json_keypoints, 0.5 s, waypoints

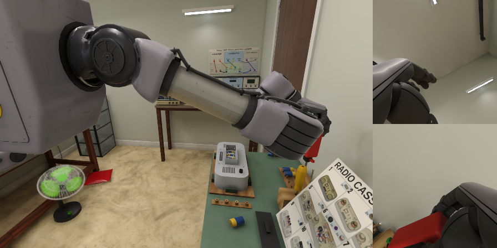R 369 -716 309, -26 -22 -94, 24 -96 16, 36, tips 15 21 124, 23 71 125, 5 72 125, -12 43 56, -28 40 51. L 310 269 381, 98 -14 -16, -17 -4 -98, 96, tips 15 12 123, 26 -105 124, 5 -106 125, -16 -106 122, -40 -102 103. Base. Camera -303 -409 590, 91 20 -35, 19 -98 -4
{"right": {"points": [400.0, -689.6, 422.1, 362.1, -689.0, 304.8, 375.5, -742.6, 313.6], "thumb": [15.2, 20.7, 124.2], "index": [22.6, 71.1, 125.3], "middle": [5.0, 72.2, 125.3], "ring": [-11.8, 43.0, 55.6], "little": [-27.8, 40.4, 50.6]}, "left": {"points": [193.3, 286.2, 400.8, 300.4, 266.7, 323.9, 320.4, 271.9, 438.1], "thumb": [15.0, 12.0, 123.1], "index": [25.9, -105.5, 124.4], "middle": [5.0, -106.2, 125.3], "ring": [-16.1, -106.4, 121.7], "little": [-39.7, -102.0, 103.2]}, "base": [0.0, 0.0, 0.000]}

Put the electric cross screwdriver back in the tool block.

{"right": {"points": [374.6, -756.3, 401.6, 337.4, -754.4, 285.7, 337.0, -794.9, 292.4], "thumb": [19.4, 64.5, 105.4], "index": [21.5, 49.4, 118.7], "middle": [5.0, 50.3, 116.2], "ring": [-11.7, 43.1, 55.6], "little": [-27.6, 40.5, 50.6]}, "left": {"points": [194.1, 286.4, 401.0, 301.3, 267.1, 324.2, 321.2, 272.2, 438.4], "index": [25.9, -105.4, 124.4]}}
